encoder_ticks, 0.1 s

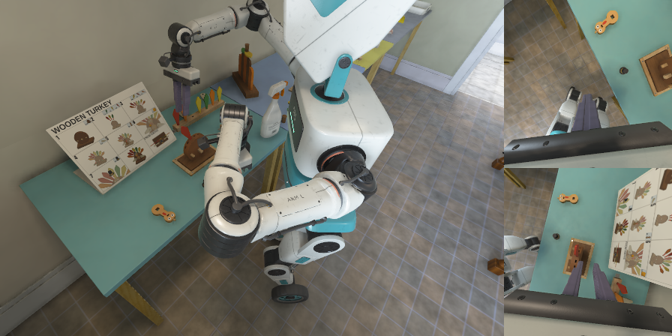R joints -58 138 62 89 -61 75 -16, 521 -208 233, 8 18 -98, 83 -56 -4, 25. L joints 106 31 -94 126 -76 86 -57, 317 84 182, 0 0 -100, 50 -87 0, 0. Torso joints 359. Base. Camera 306 578 820, -6 -65 -75, -100 1 7
1389,3620,2748,3064,1349,2899,1866,25,3255,2402,979,3479,1179,3022,1405,0,359,0,0,2048

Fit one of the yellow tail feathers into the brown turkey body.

1428,3532,2658,3056,1406,2865,1720,25,3255,2402,979,3478,1179,3023,1405,0,359,0,0,2048
